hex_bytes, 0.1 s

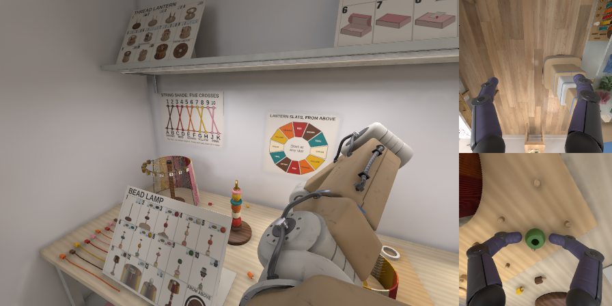R 205 585 427, 0 100 -1, -92 0 -39, 41, tips 0 -29 130, 0 28 131. L -518 298 -281, 0 100 0, 36 0 93, 126, tips 0 75 146, 0 -74 147. Base. Head -69 19. Camera 594, 0 33 95, 100 0 0

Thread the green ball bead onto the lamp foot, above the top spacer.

800800800800800800BA680084D7F78007BF801800800800800800800000800800800800800800800800800800800
